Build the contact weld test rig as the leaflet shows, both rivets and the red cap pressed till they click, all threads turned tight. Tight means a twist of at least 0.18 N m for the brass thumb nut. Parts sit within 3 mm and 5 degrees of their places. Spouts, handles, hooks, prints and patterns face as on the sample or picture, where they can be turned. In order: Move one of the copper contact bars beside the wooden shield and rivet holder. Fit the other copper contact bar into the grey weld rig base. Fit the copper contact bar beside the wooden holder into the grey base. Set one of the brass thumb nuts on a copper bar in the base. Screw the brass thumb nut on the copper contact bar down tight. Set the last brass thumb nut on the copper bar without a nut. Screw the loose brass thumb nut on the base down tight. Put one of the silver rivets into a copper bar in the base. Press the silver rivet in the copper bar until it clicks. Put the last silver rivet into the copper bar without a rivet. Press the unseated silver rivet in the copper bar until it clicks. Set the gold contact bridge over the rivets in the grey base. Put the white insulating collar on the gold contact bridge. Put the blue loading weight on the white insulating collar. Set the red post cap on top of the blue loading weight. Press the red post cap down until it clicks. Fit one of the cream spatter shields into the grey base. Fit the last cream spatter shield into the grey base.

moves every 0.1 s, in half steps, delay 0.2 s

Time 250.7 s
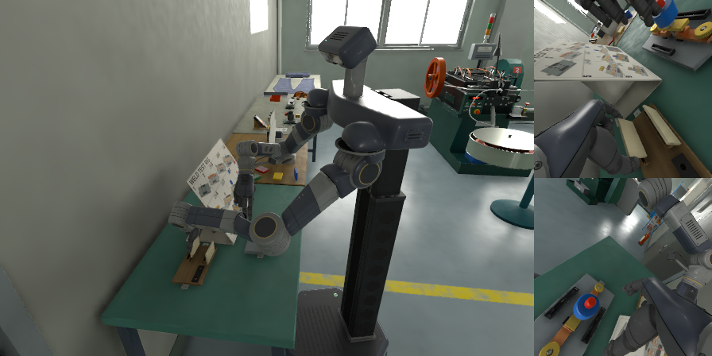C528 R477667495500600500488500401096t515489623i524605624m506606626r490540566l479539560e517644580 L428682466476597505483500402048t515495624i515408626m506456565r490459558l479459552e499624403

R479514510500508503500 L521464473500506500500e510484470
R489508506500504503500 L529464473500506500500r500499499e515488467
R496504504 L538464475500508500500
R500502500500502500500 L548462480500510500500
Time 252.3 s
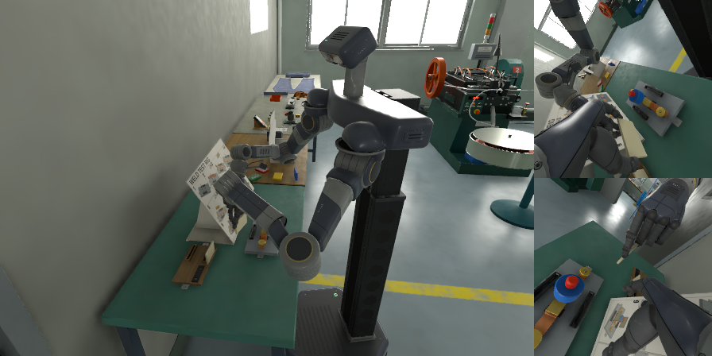C528 R467672500500600500476500403096t515488623i524606624m506606626r490540566l479539560e520645581 L475657467478597511457500410048t515495624i515408626m506455563r490458556l478458551e517622380

L589520564499492499500
L580536564499482499500
L569550561500474500500
L549558547503472500500
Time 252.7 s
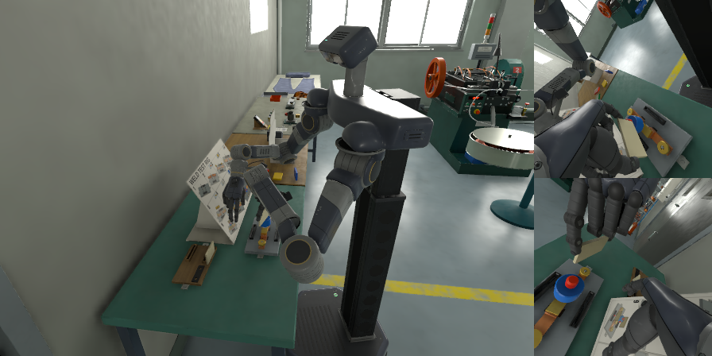C528 R467672500500600500476500403096t515488623i524606624m506606626r490540566l479539560e520645581 L495659480478597509460500408048t515495624i515408626m506455563r490458556l478458551e517626382

L527562532503474500500e524544521
L512556517501480501500e526534511
L503548508500486500500e524524507
L500536503500492500500
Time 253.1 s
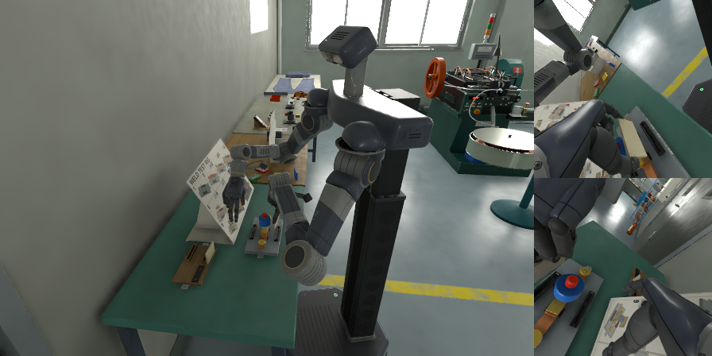C528 R467672500500600500476500403096t515488623i524606624m506606626r490540566l479539560e520645581 L506672491477597505478500402048t515495624i515408626m506455563r490458556l478458551e520636388

L501524499
L501514499
L501508499
hold
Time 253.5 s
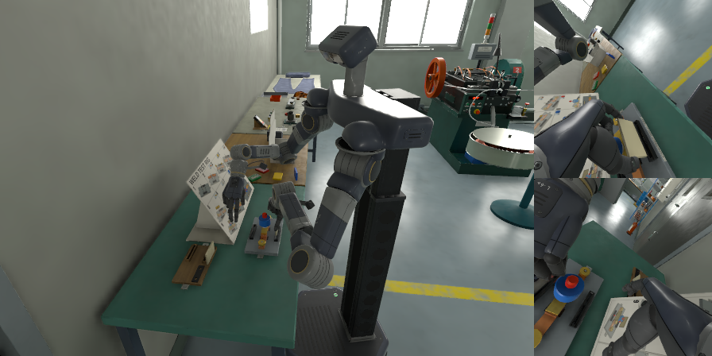C528 R467672500500600500476500403096t515488623i524606624m506606626r490540566l479539560e520645581 L506680492476597504485500401048t515495624i515408626m506455563r490458556l478458551e524640389

hold
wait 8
Lt499491500
hold
hold
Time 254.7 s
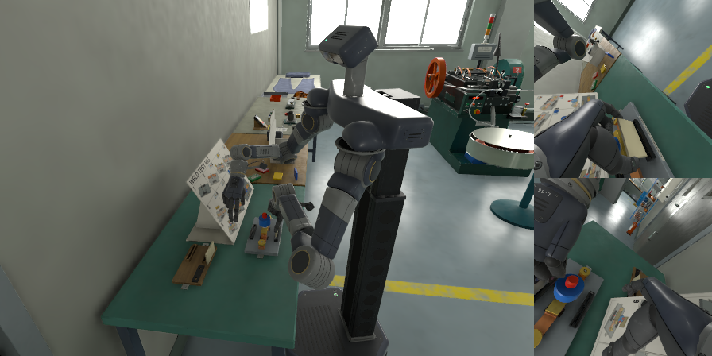C528 R467672500500600500476500403096t515488623i524606624m506606626r490540566l479539560e520645581 L506681492476597504485500401048t515495624i515408626m506455563r490458556l478458551e524640389

hold
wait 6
L503502500
L503504500501500501500
L503504500
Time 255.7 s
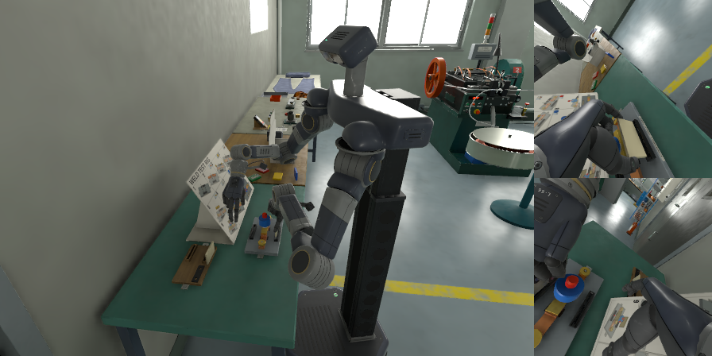C528 R467672500500600500476500403096t515488623i524606624m506606626r490540566l479539560e520645581 L506681492476597504485500401048t514495624i515408626m506455563r490458556l478458551e524640389

L501506499
L501506499
L503504500
L503504500
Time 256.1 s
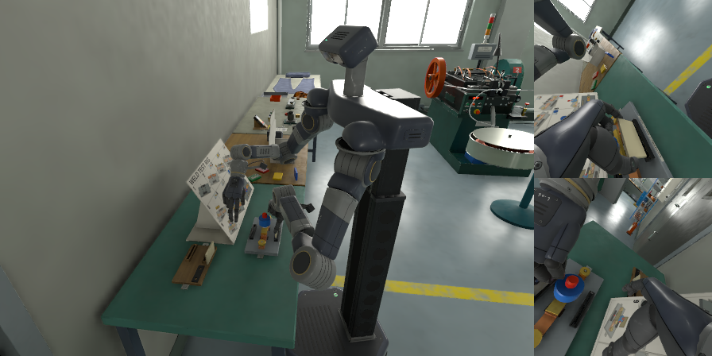C528 R467672500500600500476500403096t515488623i524606624m506606626r490540566l479539560e520645581 L506683491476597504485501401048t514495624i515408626m506455563r490458556l478458551e525640389

L501506501
L501508501t501491500
L503510500
L501508499
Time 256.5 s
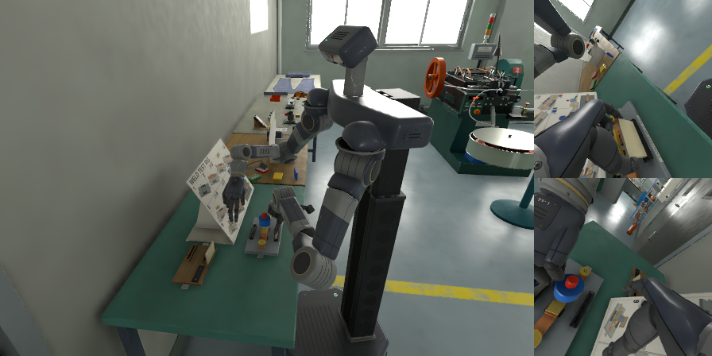C528 R467672500500600500476500403096t515488623i524606624m506606626r490540566l479539560e520645581 L506684492476597504485501401049t514495624i515408626m506455563r490458556l478458551e525641389

L501506499
hold
hold
hold
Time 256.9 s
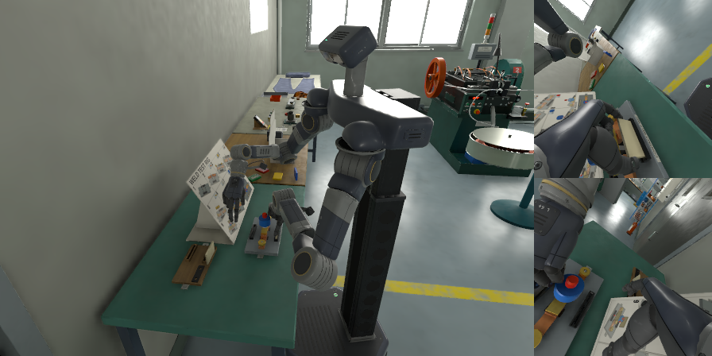C528 R467672500500600500476500403096t515488623i524606624m506606626r490540566l479539560e520645581 L506686492476597504485501401049t515495624i515408626m506455563r490458556l478458551e526641388

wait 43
R500490508500496500500 L503500500t501494500i500506500
R500480520500492500500 Lt500499500i500501500
R498468540500484500500 Lt500501500i500499500
R497458558500478500500 L503496500t500502500i500498500
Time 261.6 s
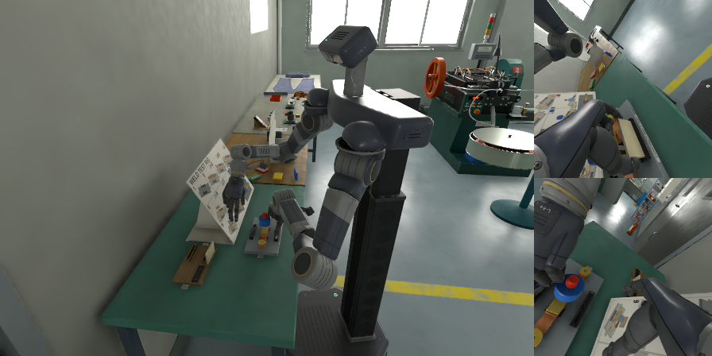C528 R467671501500600500477500403096t515488623i524606624m506606626r490540566l479539560e519644581 L506686492476597504485501401049t515496624i515408626m506455563r490458556l478458551e526641388

R492450576500472500500 L503494500t500503500i500497500
R491448586500468500500 L500492500t500507500i500495500m500500501r500500501l500500501
R491452592500466500500 L500482500t500507500m500501505r500500503
R494460589501466499500e489454531 L500472500t500504500i500499500m500502507r500501503l501502505
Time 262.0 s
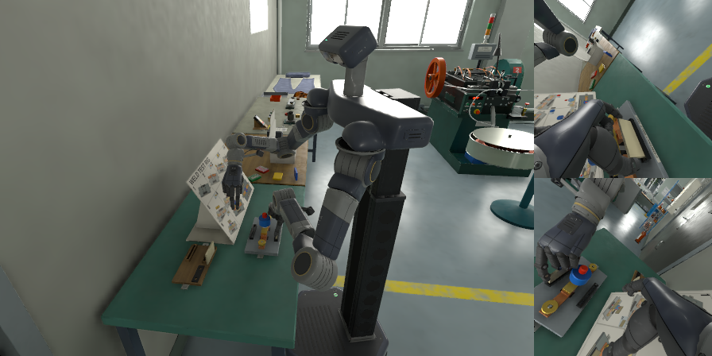C528 R466663513500600500493500400096t515488623i524606624m506606625r490540566l479539560e518639587 L506685492476597504485501401052t515498624i515406625m506455563r490458556l478458551e526641388

R494470578501470499500e489458526 L490456507499502499500t500503500i500499500m500501507r500502507l500501503
R495478562500476500500 L475440514500502497500m500500506l501503504
R496486544500482500500 L453432508500500494500r500500504l501502503
R499492530503488500500 L436432494497500492500r500500502l501501503
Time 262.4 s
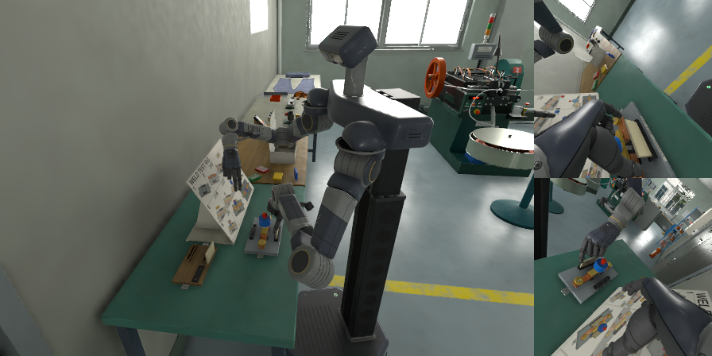C528 R464654532500600499517499402096t515488623i524606624m506606625r490540566l479539560e517630593 L505679492476597504484500401060t515505624i515402625m506457570r490459560l478460555e523640390

R499496516503494500500 L427446468498500490500m500500501r500500502
R500498506500496500500 L426466444500498489500
R503498500500498500500 L427488426498498490500l500500501
L430506420498498490500
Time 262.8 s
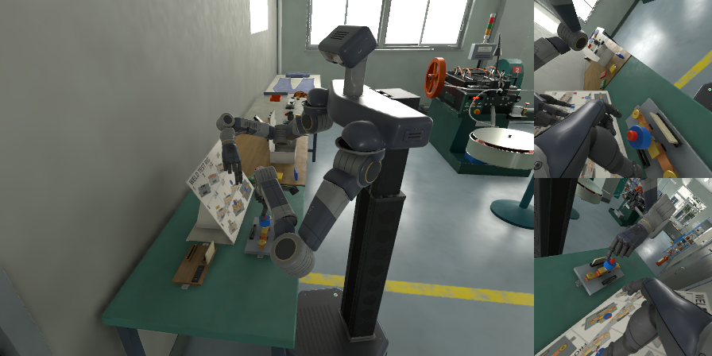C528 R463652540500600500527500404096t515488623i524606624m506606625r490540566l479539560e516627595 L492666491482598503484500401062t515506624i515401625m506457574r490460565l479461558e513632391

L431518422498498490500
L427524426497498492500
L423528433497500492500e487486499
L419530443497500492500e475484509
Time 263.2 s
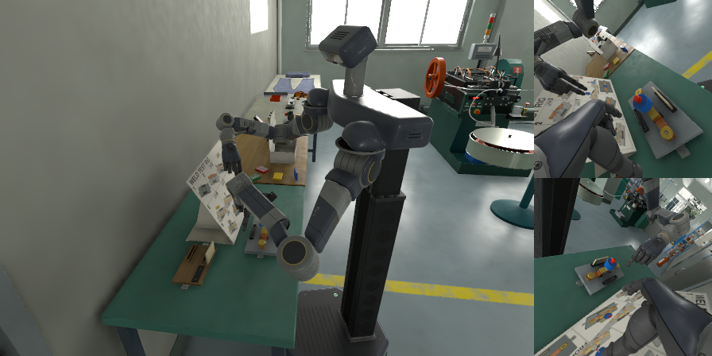C528 R463652540500600500528500404096t515488623i524606624m506606625r490540566l479539560e516627595 L476666474490599502486501401062t515506624i515401625m506457574r490460566l479461559e516629385

L413528457498502493500e459484527
L412526473498502493500e448480542
L422524491499502496500
L438520504499502499500
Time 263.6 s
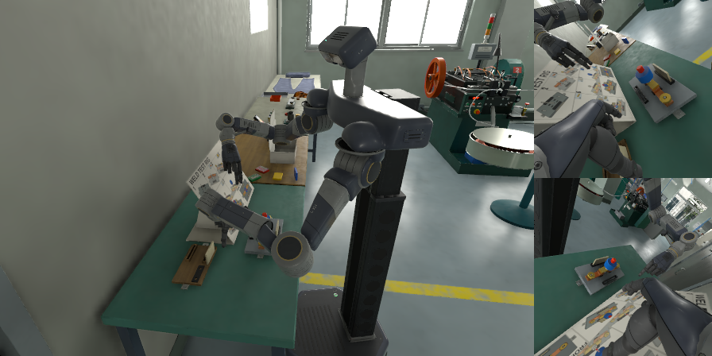C528 R463652540500600500528500404096t515488623i524606624m506606625r490540566l479539560e516627595 L458672462497600501485501401062t515506624i515401625m506457574r490460566l479461559e511626388

L460520506499502499500
L479518505
L493514502
L499508499
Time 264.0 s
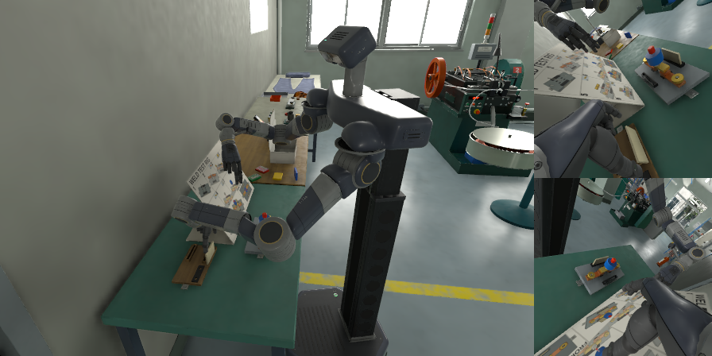C528 R462652540500600500528500404096t515488623i524606624m506606625r490540566l479539560e516627595 L444677462500600501483501401062t515506624i515401625m506457574r490460566l479461559e502623398

hold
hold
hold
hold
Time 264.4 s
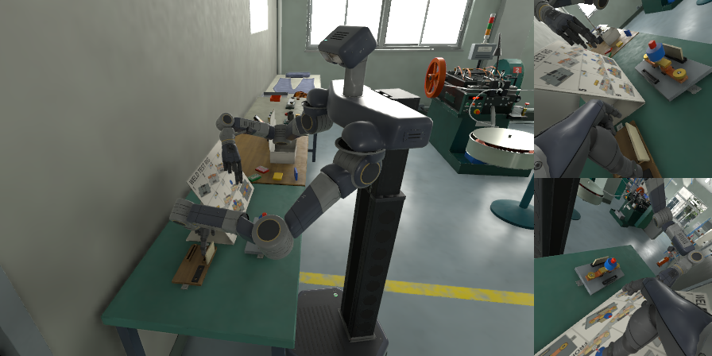C528 R463652540500600500528500404096t515488623i524606624m506606625r490540566l479539560e516627595 L442679462500600500483500401062t515506624i515401625m506457574r490460566l479461559e501624399

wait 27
L503504500
L504512499
L504526499
L501538499t500495500i500505500
L501530499t500494500
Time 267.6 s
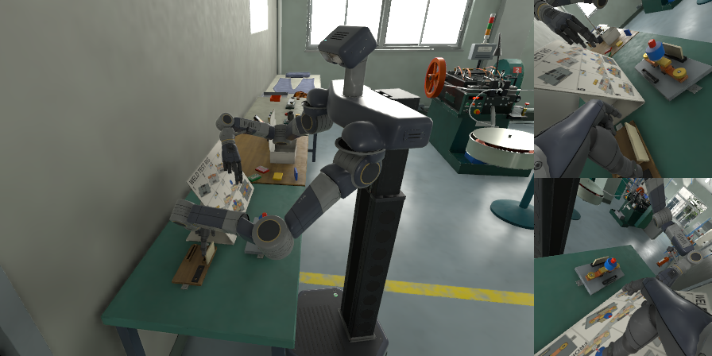C528 R463652540500600500528500404096t515488623i524606624m506606625r490540566l479539560e516627595 L442681462500600500483500401062t515506624i515401625m506457574r490460566l479461559e501624399

L501514499t500495500i500505500
L503504500499500501500t500495500i500505500
Lt500495500i500505500
Lt500495500i500505500
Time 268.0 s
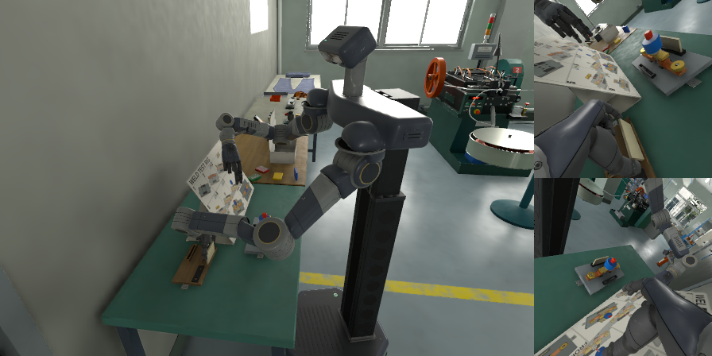C528 R463652540500600500528500404096t515488623i524606624m506606625r490540566l479539560e516627595 L442687462500600500483500401054t515501624i515406625m506457574r490460566l479461559e502627401

Lt500498500i500502500
Lt500494501i501506501m500500499r500500498l500499499
Lt500491501i501509501m500500497r500500497l501500497
Ll501499497
Lt500490500i500509500m500500497r500500497
Lm500500497r500500497l501499498
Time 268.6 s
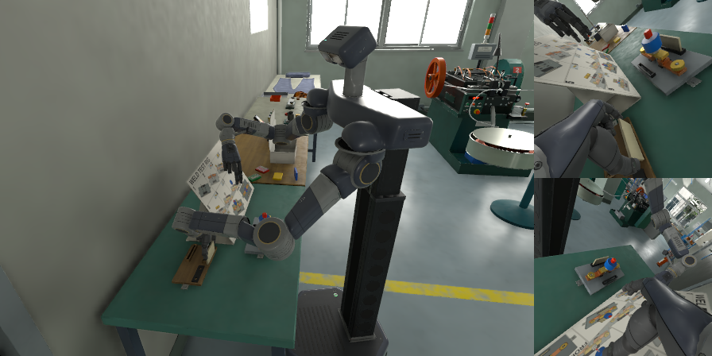C528 R463652540500600500528500404096t515488623i524606624m506606625r490540566l479539560e516627595 L442687462500600500483500401049t515497625i515410626m506457573r490460564l479461558e502627401

Lm500500497l500500498
Lm500500497r500500497l500500498
hold
Lt501491500m500500497r500499497l500499498
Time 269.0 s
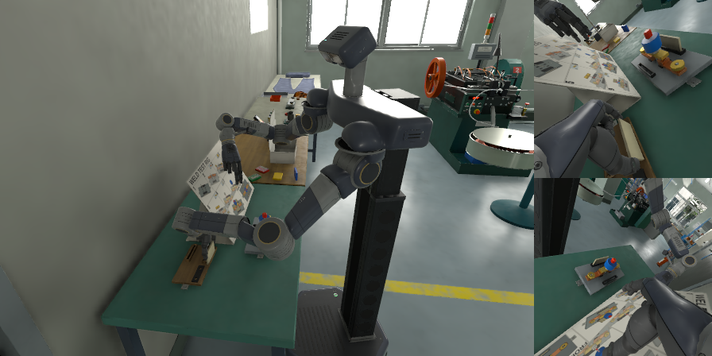C528 R463652540500600500528500404096t515488623i524606624m506606625r490540566l479539560e516627595 L442687462500600500483500401049t515497624i515410625m506457568r490460560l479460554e502627401

hold
Lm500500497r500499498l500499498
hold
hold
Lm500499499r499499499l500499499
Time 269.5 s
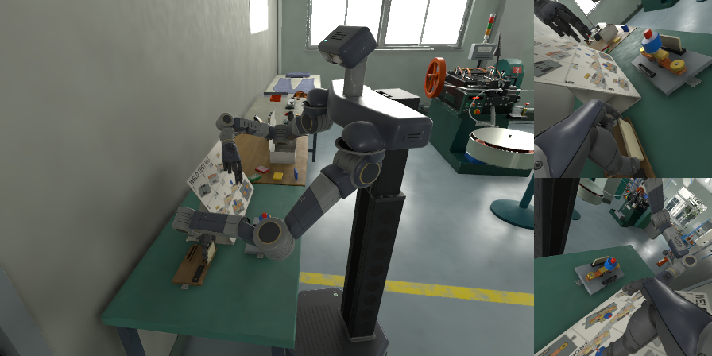C528 R463652540500600500528500404096t515488623i524606624m506606625r490540566l479539560e516627595 L442687462500600500483500401049t515497624i515410625m506457564r490459557l479459552e502627401

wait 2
L501494499
L501488499
L501486499e494488497
L503484497
L503480497
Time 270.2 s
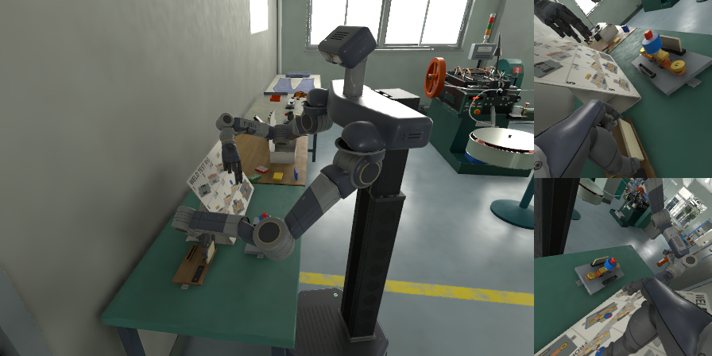C528 R463652540500600500528500404096t515488623i524606624m506606625r490540566l479539560e516627595 L442686462500600500483500401049t515497624i515410625m506456563r490458556l478458551e502627401

L503474500
L504468501
L506464503
L510460504
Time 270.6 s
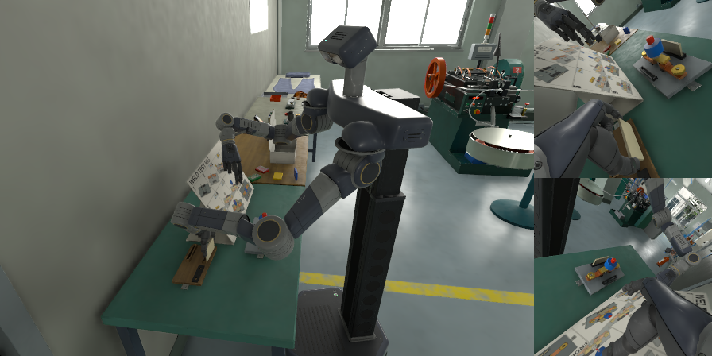C528 R463652540500600500528500404096t515488623i524606624m506606625r490540566l479539560e516627595 L442682462500600500483500401049t515497624i515410625m506456563r490458556l478458551e501624400

L513458507
L517454511
L520452514e496480490
L526452519e497480489
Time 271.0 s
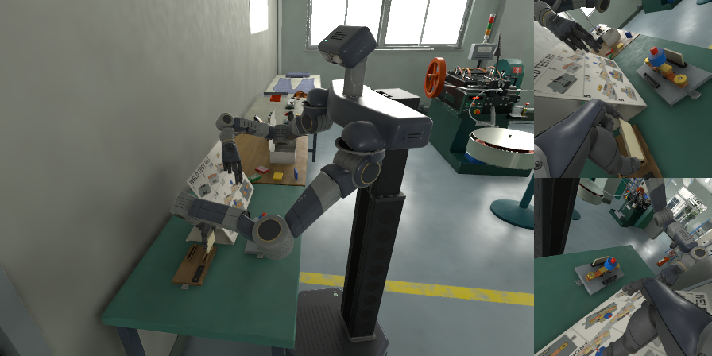C528 R463652540500600500528500404096t515488623i524606624m506606625r490540566l479539560e516627595 L444674463500600500483500401049t515497624i515410625m506456563r490458556l478458551e501622398

L533454526e497486492
L541460532
L547470538
L554484545501498499500
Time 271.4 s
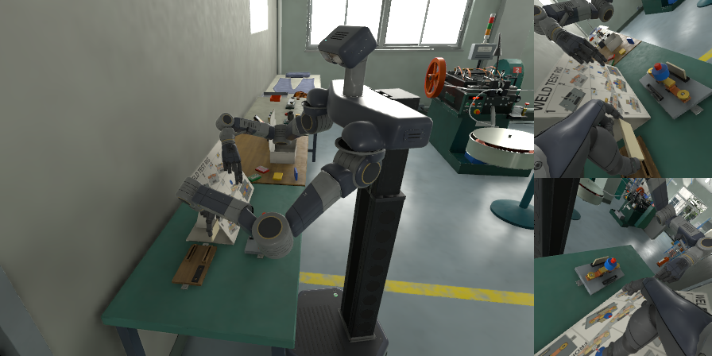C528 R463652540500600500528500404096t515488623i524606624m506606625r490540566l479539560e516627595 L449663468500600500483500401049t515497624i515410625m506456563r490458556l478458551e501619395

L560500550
L561516552e506516506
L561528552e504516507
L563540550500500500500
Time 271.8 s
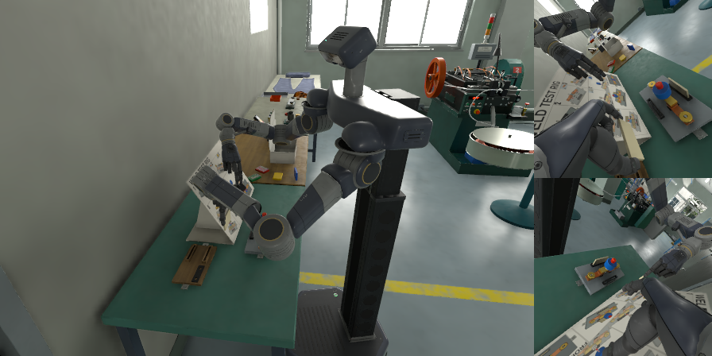C528 R463652540500600500528500404096t515488623i524606624m506606625r490540566l479539560e516627595 L460660477500600500484500401049t515497624i515410625m506456563r490458556l478458551e502620394

L561546549
L556546546
L549544539
L536540526
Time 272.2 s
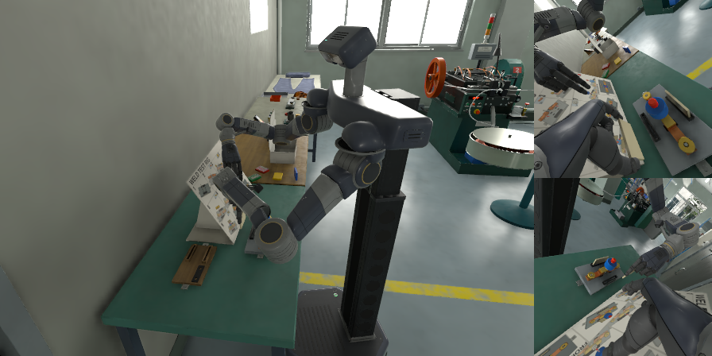C528 R463652540500600500528500404096t515488623i524606624m506606625r490540566l479539560e516627595 L473668489500600500484500401049t515497624i515410625m506456563r490458556l478458551e503625397

L521536515500498500500
L510528507e504508504
L504518501
L503510497
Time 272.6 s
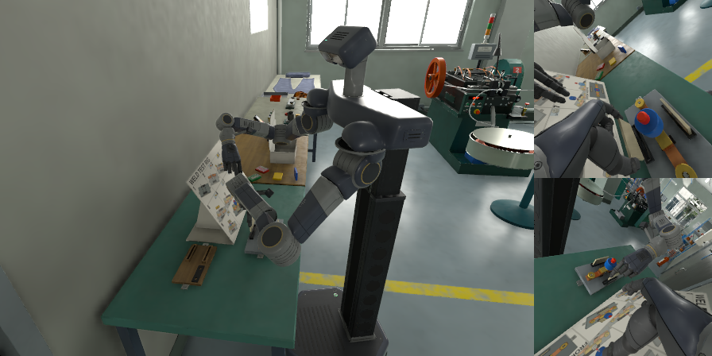C528 R463652540500600500528500404096t515488623i524606624m506606625r490540566l479539560e516627595 L481678496500600499485499401049t515497624i515410625m506456563r490458556l478458551e505631400

L503506497
L501502499501500501500
hold
hold
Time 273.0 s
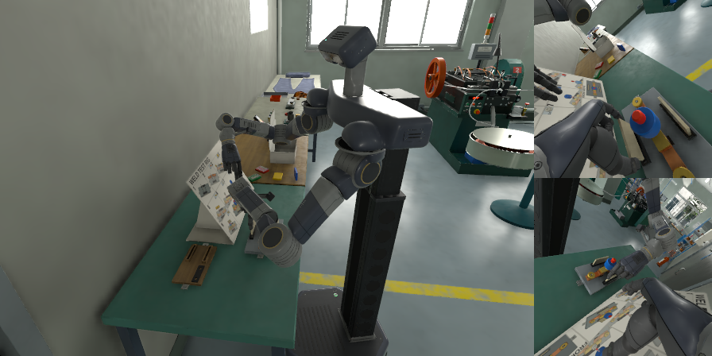C528 R463652540500600500528500404096t515488623i524606624m506606625r490540566l479539560e516627595 L481681496501600499485500401049t515497624i515410625m506456563r490458556l478458551e505632400

hold
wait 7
Lt499491501m500499500r500499499
hold
hold
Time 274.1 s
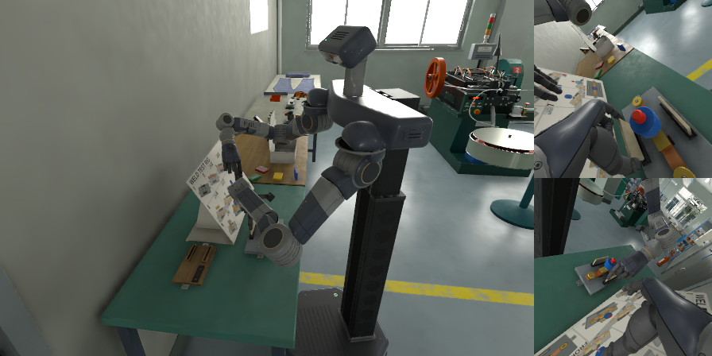C528 R463652540500600500528500404096t515488623i524606624m506606625r490540566l479539560e516627595 L481681496500600500485500401049t515497624i515410625m506456563r490458556l478458551e506632400

hold
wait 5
L503502497499500501500t501491500
L503504497
L501504499499498501500
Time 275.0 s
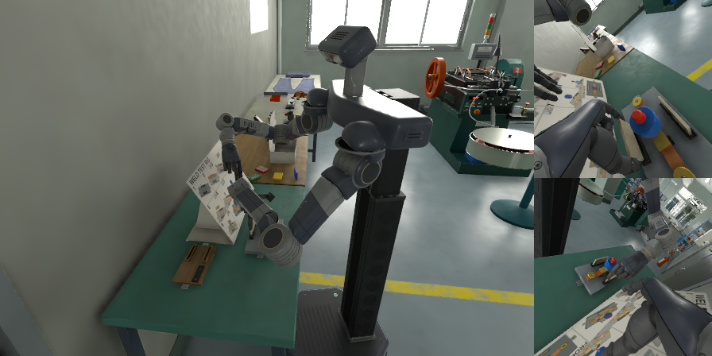C528 R463652540500600500528500404096t515488623i524606624m506606625r490540566l479539560e516627595 L481681496500600500485500401050t514497625i515410625m506455563r490457556l478458550e506632400

L501506499
L504506499
L504506499
L501504499
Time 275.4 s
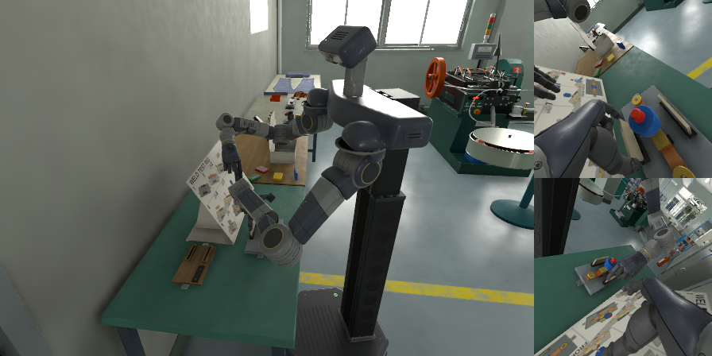C528 R463652540500600500528500404096t515488623i524606624m506606625r490540566l479539560e516627595 L481682496499600499486499401050t515497624i515410625m506455563r490457556l478458550e506632400

L501506499
L501508499
L503508497
L501506499
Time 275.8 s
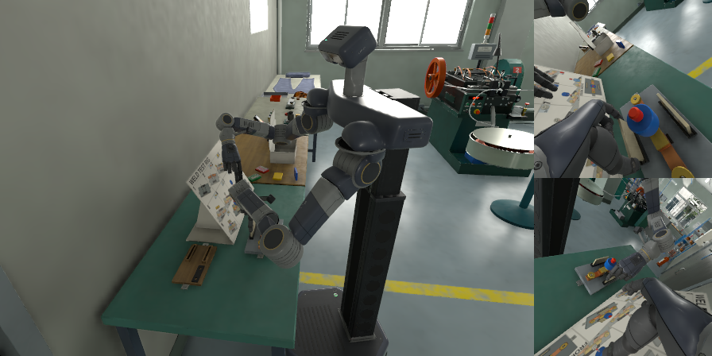C528 R463652540500600500528500404096t515488623i524606624m506606625r490540566l479539560e516627595 L481684496499600499486499401050t515497624i515410625m506455563r490457556l478458550e506633400

L501506499
hold
hold
hold
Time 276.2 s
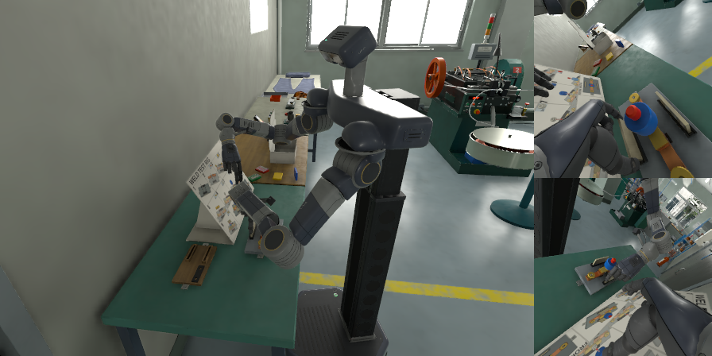C528 R463652540500600500528500404096t515488623i524606624m506606625r490540566l479539560e516627595 L481685496499600499486499401050t515497624i515410625m506455563r490457556l478458550e507634401

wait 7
Lt502491500
hold
hold
hold
hold
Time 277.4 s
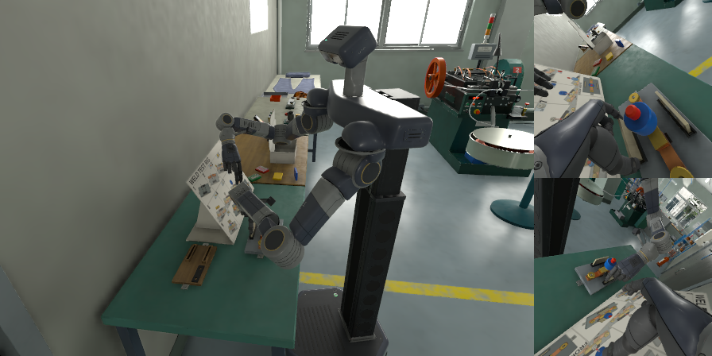C528 R463652540500600500528500404096t515488623i524606624m506606625r490540566l479539560e516627595 L481686496499600499486499401050t516497624i515410625m506455563r490457556l478458550e507634401

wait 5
Lt499491501
hold
hold
hold
hold
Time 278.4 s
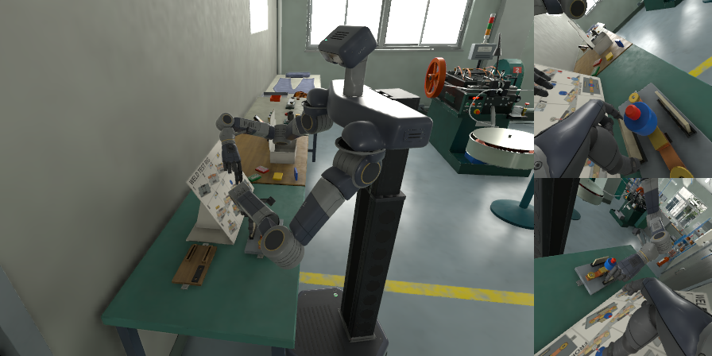C528 R463652540500600500528500404096t515488623i524606624m506606625r490540566l479539560e516627595 L481686496499600499486499401050t515497625i515410625m506455563r490457556l478458550e507634401

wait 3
R510492507500504500500t500501501i500499501m500498500 Lt501492500i501508500
R519484518500510500500e523484522 Lt500497500i500503500
R533474535500518500500m500499500e549476536 Lt500501500i500499500
R549470550500526500500e570486534 L503496500t500502500i500498500
R559470563500532500500e587498529 L503494500t500503500i500497500
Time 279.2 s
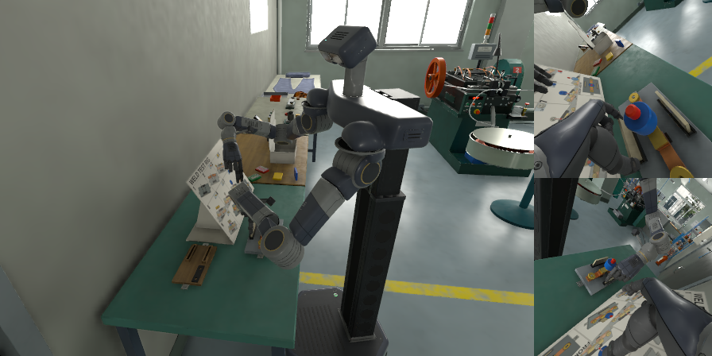C528 R464651542500600500524500403096t515488623i524604625m506605625r490540566l479539560e519626597 L481686496499600499486499401050t515498625i515410625m506455563r490457556l478458550e507634401

R562476566500534500500e599488530 L503492500t500504500i500496500
R556486557500532500500e595488520 L503482497t500505500i500494500m500501504r500501504l500501503
R547494549501526499500e575498506 L503468494t500502500i500496500m500502507r500501503
R533498535501518499500e552506498 L505448486500496500500t500507499i500492499m500502507r500502507l501502506
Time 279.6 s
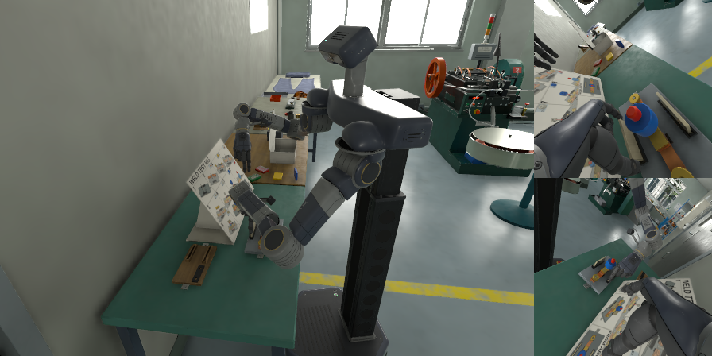C528 R476645555499600500502500400096t515489623i524603625m506605625r490540566l479539560e538623604 L481685496499600499486499401056t515501625i515406625m506455563r490457556l478458550e507633401

R523500522500512500500e535506495 L511432474500490500500m500500506r500501504l500501503
R514502511500508500500 L522426452500480500500m500500504l501502503
R509502506 L533426432501472499500t500502500m500500503r500500502l501501503e540480430
L536430420501468499500m500500502r500500502e554482424
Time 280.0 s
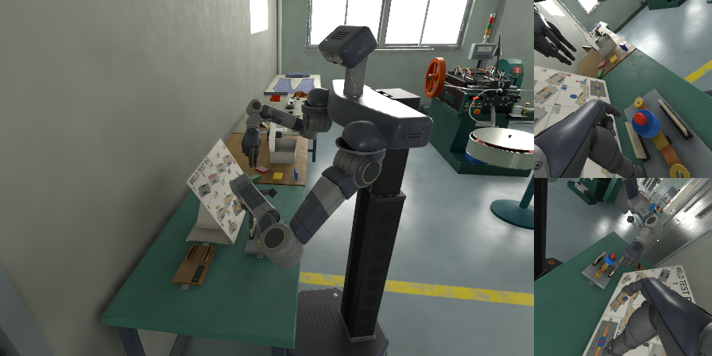C528 R483644564499600500486500401096t515489623i524603625m506605625r490540566l479539560e551624604 L482674493499600499490499401067t515508624i515397624m506457571r490459562l478460556e506629397

L537440419501468499500r500500502e563486430
L533450429501470499500r500500502l500500501
L528462440499476499500
L521474456499482499500
